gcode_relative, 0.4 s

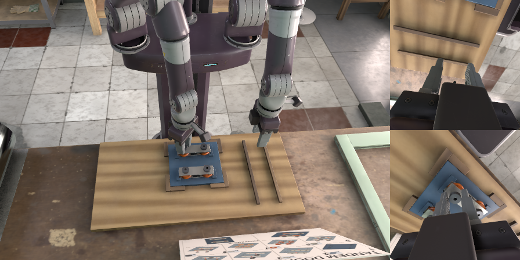R 355 -33 66, 0 0 -100, -79 61 0, 26. L 386 201 139, 0 1 -100, -100 -3 0, 45. Base. Camera 938 -75 899, -61 8 -79, 10 100 3

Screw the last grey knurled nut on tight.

T1 G91 G1 X-0.2 Y0.1 Z-0.1 A-0.1 B0.1 C44.3 S35.7
